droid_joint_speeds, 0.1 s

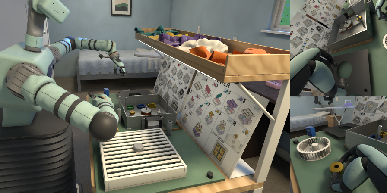R joints 69 52 -78 127 41 -36 105, 371 46 27, -36 63 -69, 87 50 0, 12, tips 14 22 90, 14 56 92, 5 38 53. L joints 57 93 -38 114 122 -63 2, 499 285 145, 1 0 -100, -64 77 0, 19, tips 14 -17 90, 14 -61 92, 5 -36 62. Torso joints 158. Base. Camera 296 -978 521, 27 89 -37, 96 -27 4

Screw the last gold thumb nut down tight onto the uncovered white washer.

[-0.06, -0.03, -0.02, -0.05, -0.06, 0.04, -0.03, 1.00, 0.000, 0.000, 0.000, 0.000, 0.000, 0.000, 0.000, 0.000, 0.000, -0.01, -0.01, -0.01, -0.01, -0.01, 0.01, 0.00, 0.76, 0.000, 0.000, 0.000, 0.000, 0.000, 0.000, 0.000, 0.000, 0.000, 0.004, 0.000, 0.000, 0.00]
